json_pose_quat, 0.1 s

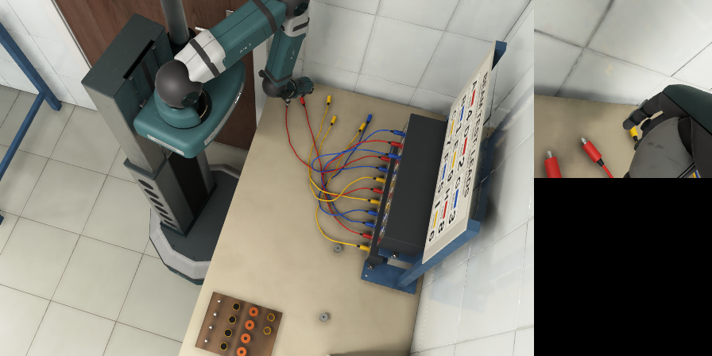R 231 371 893, -4 5 -100, 52 85 3, 54, tips 15 0 124, 15 95 125, 6 44 74. Base. Camera 575 -499 2420, -18 33 -93, 88 47 -1
{"arm": {"position": [0.231, 0.371, 0.893], "rotation": [0.024, -0.270, -0.962, -0.020], "gripper": 0.054, "thumb": [0.015, 0.000, 0.124], "index": [0.015, 0.095, 0.125], "middle": [0.006, 0.044, 0.074]}, "base": [0.000, 0.000, 0.000]}

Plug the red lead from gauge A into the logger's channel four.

{"arm": {"position": [0.220, 0.361, 0.884], "rotation": [0.083, -0.348, -0.932, -0.058], "gripper": 0.040, "thumb": [0.015, 0.010, 0.114], "index": [0.015, 0.081, 0.112]}}
